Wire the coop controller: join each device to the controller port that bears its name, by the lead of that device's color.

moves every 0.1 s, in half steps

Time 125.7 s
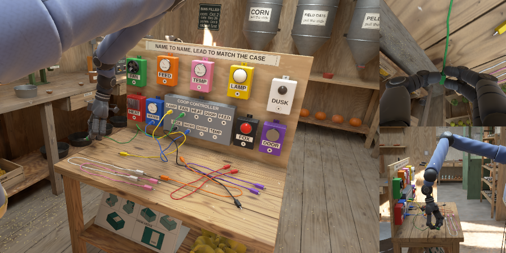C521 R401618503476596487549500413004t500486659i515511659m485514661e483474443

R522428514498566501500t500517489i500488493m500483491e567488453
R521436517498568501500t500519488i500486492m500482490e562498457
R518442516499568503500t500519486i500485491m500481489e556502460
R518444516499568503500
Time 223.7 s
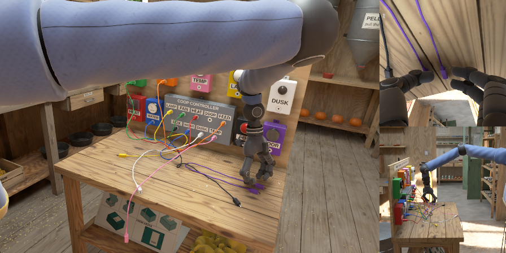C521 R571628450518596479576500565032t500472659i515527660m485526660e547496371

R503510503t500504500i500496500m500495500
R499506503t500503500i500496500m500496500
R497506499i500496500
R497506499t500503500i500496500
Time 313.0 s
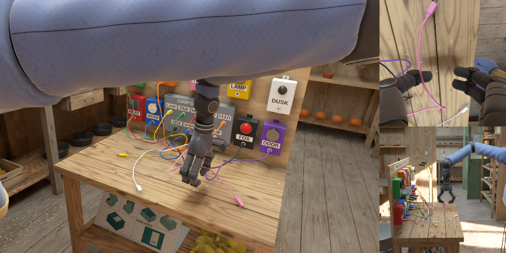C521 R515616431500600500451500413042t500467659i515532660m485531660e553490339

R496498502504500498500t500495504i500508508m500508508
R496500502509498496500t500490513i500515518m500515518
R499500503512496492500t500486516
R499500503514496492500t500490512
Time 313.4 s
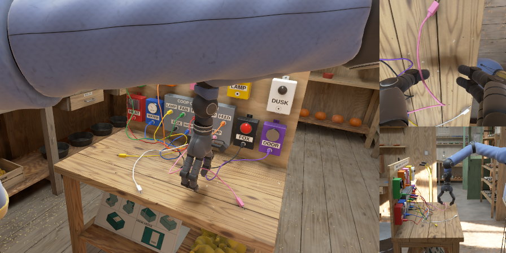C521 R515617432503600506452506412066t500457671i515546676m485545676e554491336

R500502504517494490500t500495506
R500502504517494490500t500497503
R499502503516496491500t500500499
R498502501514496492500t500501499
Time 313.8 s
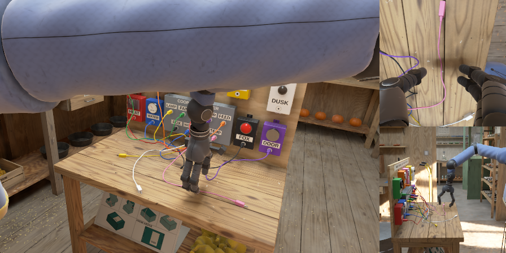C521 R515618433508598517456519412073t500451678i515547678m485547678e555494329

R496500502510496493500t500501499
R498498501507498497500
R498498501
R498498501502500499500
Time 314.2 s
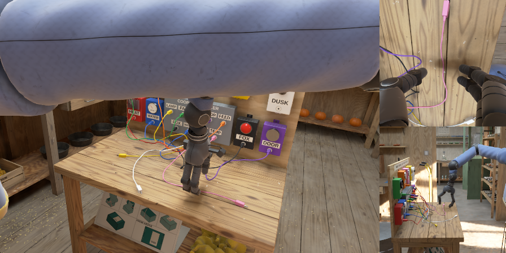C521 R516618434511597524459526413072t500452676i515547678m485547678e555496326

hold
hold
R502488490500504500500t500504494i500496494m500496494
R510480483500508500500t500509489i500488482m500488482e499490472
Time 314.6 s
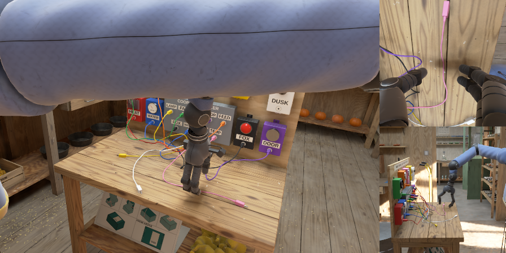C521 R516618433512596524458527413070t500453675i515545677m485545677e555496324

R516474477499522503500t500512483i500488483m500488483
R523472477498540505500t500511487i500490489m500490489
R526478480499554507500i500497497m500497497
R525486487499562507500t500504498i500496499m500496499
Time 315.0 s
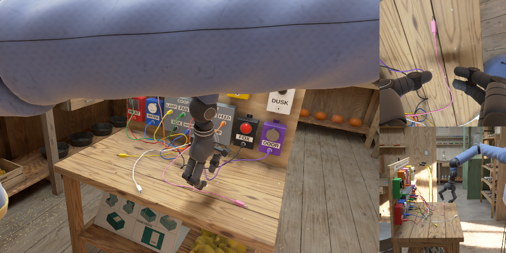C521 R521613428514597520435524428042t500467659i515532660m485532660e554494320

R523494492501566506500t500503500i500496500m500496500e499492513
R519498494501568508500t500498504i500497499m500497499
R519500494501568508500t500502501i500492497m500492497
R519502494502566505500t500502499i500499500m500499500
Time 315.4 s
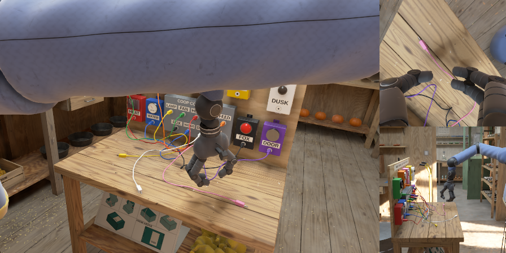C521 R527613426517598513406520471037t500468661i515528659m485527659e554493323

R518500496504566505500e500502511
R518500496505566506500e500498504
R518500496507566506500
R518502496506566504500
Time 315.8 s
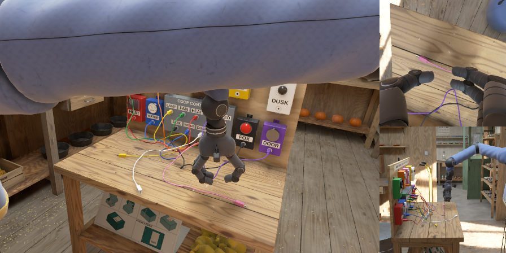C521 R532614425517598508404515522034t500471658i515527660m485527660e554493324

R520502496505566502500
R520500496507566501500e501504502
R518500496509568500500e501504502
R518500496508568499500e502506504
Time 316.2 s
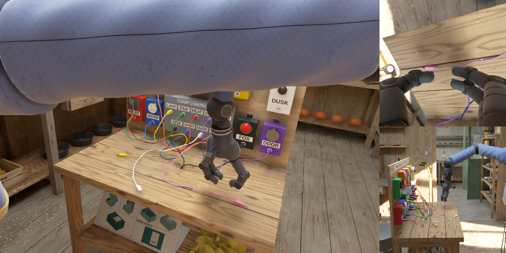C521 R537615424519598504427511568034t500471658i515528660m485527660e555494326

R517500494508566499500e501506506
R517502494508566499500e501506506
R520502496507568497500
R520502496505566496500
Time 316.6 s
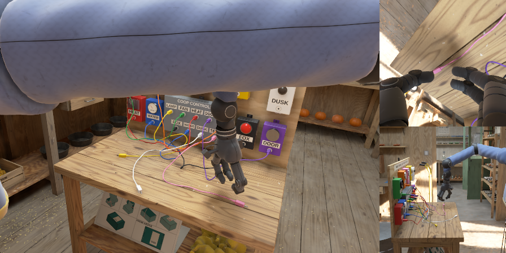C521 R542616423522598500471507595034t500471658i515528660m485527660e555495328

R518502496505566496500e500502524
R516506497506566493500e497482532
R516512497506566493500e496482535
R516520497504564494500e498500534
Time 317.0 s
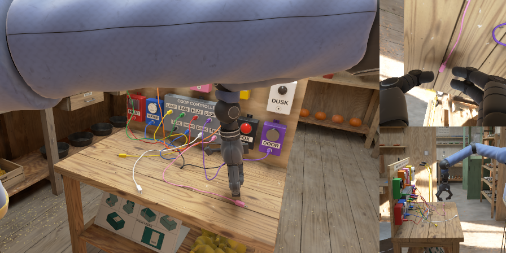C521 R546618423523597492522503598034t500471658i515528660m485527660e554492335

R514530496502552495500
R509536496502538495500
R504530498500522496500
R497520499501510497500
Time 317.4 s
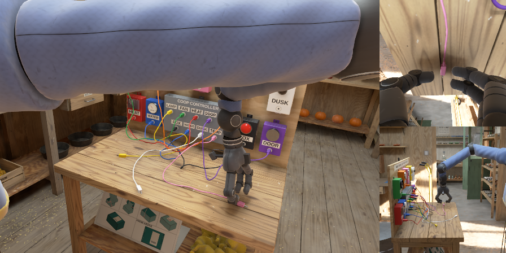C521 R549626422523596486551500586034t500471658i515528660m485527660e554496341

R496510500
hold
R497496499
hold
R497498499t500503500i500496500m500496500
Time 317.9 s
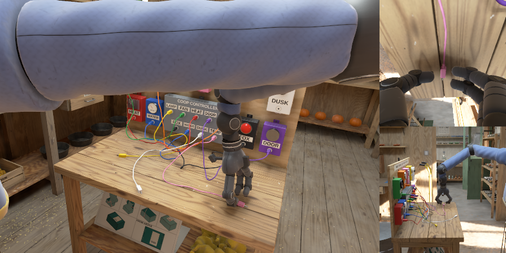C521 R549627422524596486552500586034t500471658i515528660m485527660e554497341

R496504502t500504500i500495500m500495500
R495512504498500501500i500495500m500495500
R496520502t500503500i500495500m500495500
R496520502t500503500i500495500m500495500
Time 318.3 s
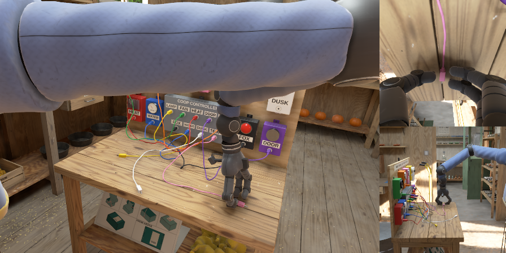C521 R549630423523596485552501586026t500474658i515523660m485523660e554498343

R496512500t500503500i500495500m500495500
R496506500t500504500i500496501m500495500
R497506497t500504500i500496501m500495500
Rt500504500m500495500
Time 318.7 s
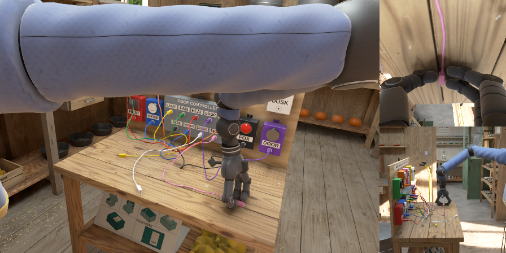C521 R549632423523596486552500585015t500479659i515517658m485516660e554499343

Rt500504500i500497502m500495500
Rt500504500i500497502m500495500
Rt500499500m500500499
Ri500497502m500501500
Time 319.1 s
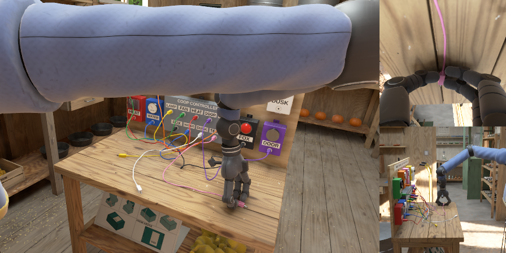C521 R549632423523596486552500585009t500482659i515513658m485513660e554500343

hold
Ri500497502
hold
Ri500497502
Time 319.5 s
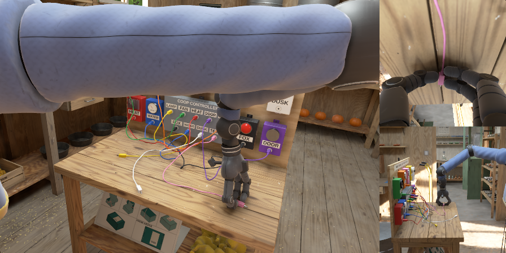C521 R549632423523596486552500585010t500480659i515511658m485514660e554500343

hold
Ri500497502
Ri500497502
Rt500506498i500500501m500497499
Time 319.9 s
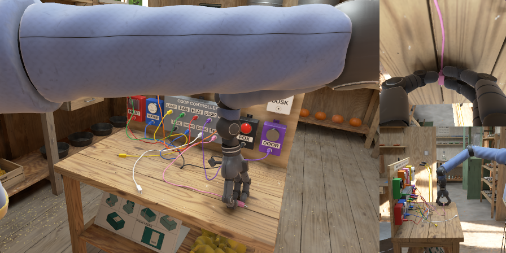C521 R549632423523596486552500585009t500480659i515509658m485514660e554500343

Rt500513493i500495497m500491495
Rt500519489i500489494m500485492
Rt500519489i500487494m500484491
Ri500487494
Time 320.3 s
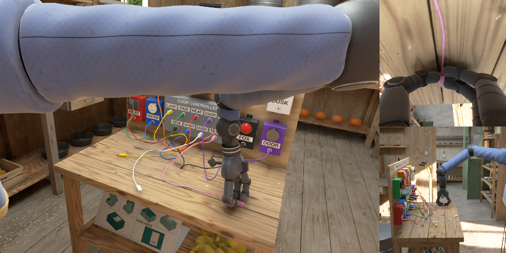C521 R549632423523596486552500585005t500484658i515509657m485512660e554500343

hold
Rt500519488i500486493m500484491
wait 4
R497486497e499490503
R497466497
R497442499499492498500t500518489i500486493m500484492
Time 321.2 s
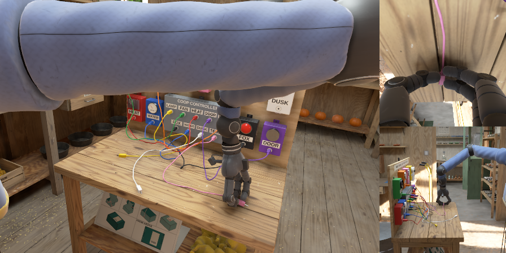C521 R549630423523596486552500585004t500484659i515509659m485512660e554497342

R498424501500482500500t500515491i500489495m500487494
R497404503500470500500t500514491e496460467
R494390507500460500500t500517489i500487493m500486492e494450461
R487382515497454499500t500516490i500488494m500486493
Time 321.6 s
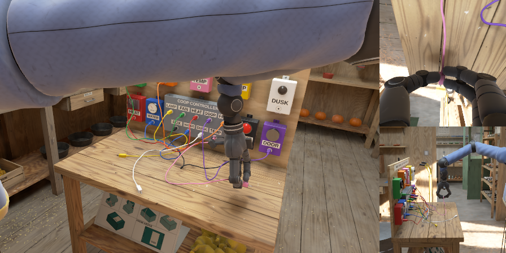C521 R548609424526596492532500595004t500484659i515509659m485512660e553488334

R479382522497452499500t500518489i500486493m500485492
R467388534500452500500t500520487i500485491m500483490e490456487
R454396545500452500500t500521486i500484491m500482490e487450501
R443406554498452501500e487452519
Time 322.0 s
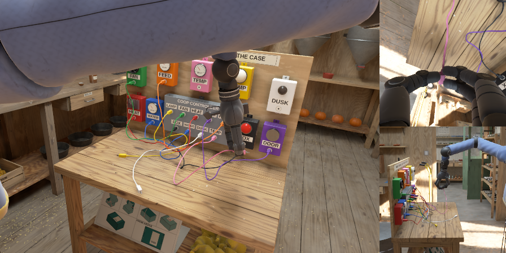C521 R542585431528596502495500600004t500484660i515509660m485512661e551477331

R434416558498452501500e486458528
R429424567500452500500e485460535
R426434570500454500500e482458543
R426440575501454502500e468428545
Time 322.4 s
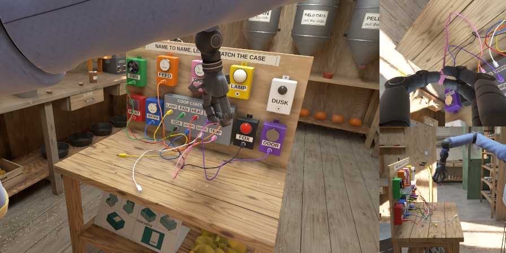C521 R527568446525596510459501591004t500484660i515509660m485512661e547466340

R429446576501454502500e457412546
R429452582500452500500e464436551
R433462589500452500500e473470558
R439474599501452502500e478488564
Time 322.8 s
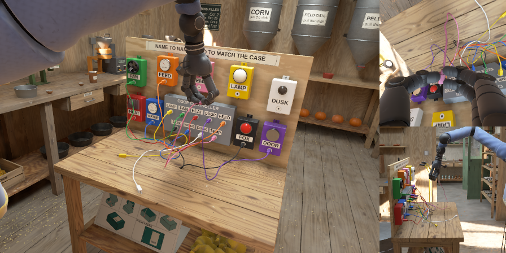C521 R512558465520596518429502570004t500484660i515509660m485512661e537450354

R447484602501452502500e482496567
R461492609503454501500e483504569
R474498613503456501500
R492504600503472501500e491530568
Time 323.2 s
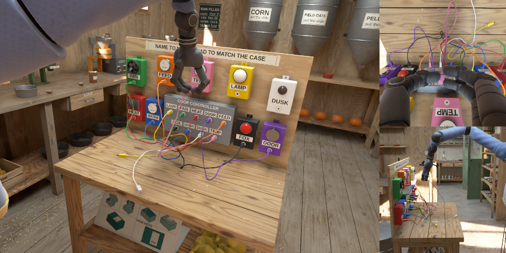C521 R503557486513597522410501544004t500484660i515509661m485512661e532449371

R508508582e495534557
R515510557e495526542
R514506537t500521486i500482489m500481489
R508502518t500520487i500483489
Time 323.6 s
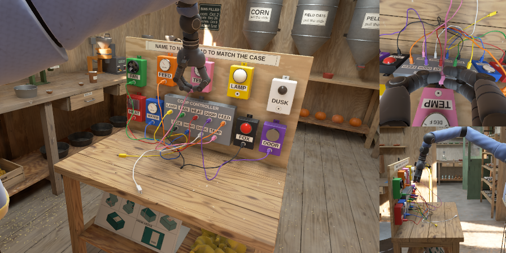C521 R505559503510597524407501537003t500485659i515509662m485512662e529453381

Rt500517490i500486491m500484490
Rt500515490m500484490
hold
hold
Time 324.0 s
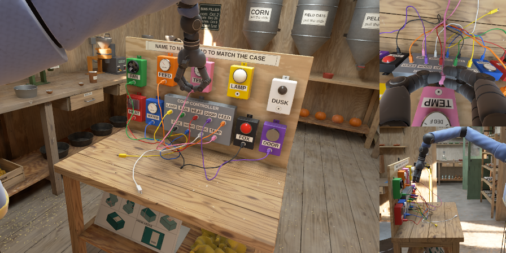C521 R505559504510596524407500537003t500486659i515509662m485513663e530453382

hold
hold
R497498499
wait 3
R499494503
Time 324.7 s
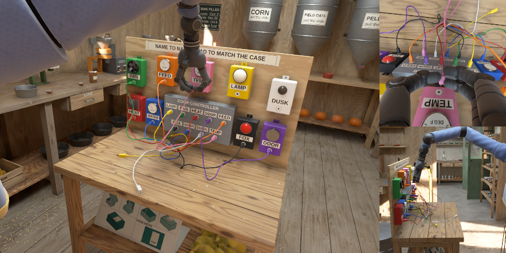C521 R505560504510596524407500537003t500486659i515509662m485513663e530454382

R504492505502502499500
R505490506
R505490506502502499500
R503492507
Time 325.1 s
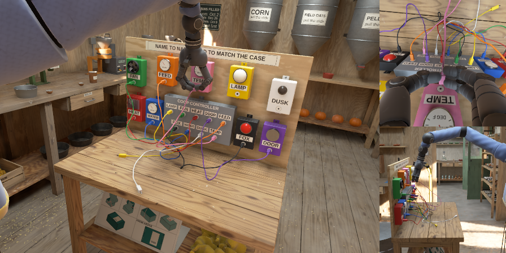C521 R507558505511596525408500538003t500486659i515509662m485513663e530454382

R501496506
R499496507
R501496508
R501496508
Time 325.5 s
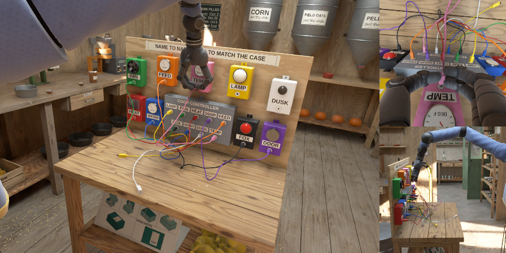C521 R508558507511596525408500538003t500486659i515509662m485513663e529454383

R501498506t500516490m500483490
Rt500518489i500484490m500482489
Rt500520487i500483488m500480487
Rt500520486i500482487m500479487
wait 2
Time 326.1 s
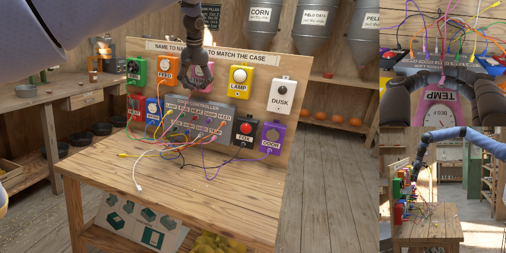C521 R508558508511596525408500538003t500486659i515509662m485513663e529454383

R501498506
R502498510
R502500510
R502498510
